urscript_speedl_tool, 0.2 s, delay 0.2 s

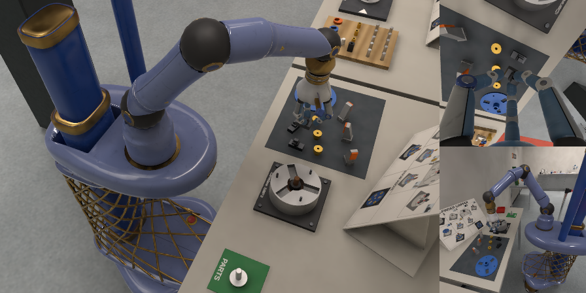R 231 846 766, 0 100 0, -86 0 51, 17, tips 0 -25 146, 11 4 148, -11 4 148. Base. Camera 1817, -1 78 62, 100 2 0

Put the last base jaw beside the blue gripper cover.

speedl(in_tool([-0.195, 0.119, 0.105, 0.02, -0.05, 0.17]), a=5)
rq_move(251)
set_thumb([0.000, 0.000, 0.000])
set_index([0.000, 0.000, 0.000])
set_middle([0.000, 0.000, 0.000])
set_base([0.000, 0.000, 0.00])
